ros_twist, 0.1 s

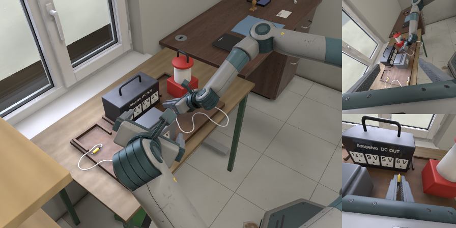R 822 -93 828, 78 -23 -58, -28 -96 1, 11. L 638 350 1183, 31 -79 -53, -92 -12 -36, 128. Base. Camera 367 818 1741, 31 -65 -69, -91 -42 -2

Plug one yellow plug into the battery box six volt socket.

right_twist: {linear: {x: 0.044, y: -0.018, z: -0.015}, angular: {x: 0.00, y: 0.00, z: 0.00}}
right_gripper: {position: 0.000}
left_twist: {linear: {x: 0.000, y: 0.000, z: 0.000}, angular: {x: 0.00, y: 0.00, z: 0.00}}
left_gripper: {position: 0.128}
cmd_vel: {linear: {x: 0.000, y: 0.000}, angular: {z: 0.00}}
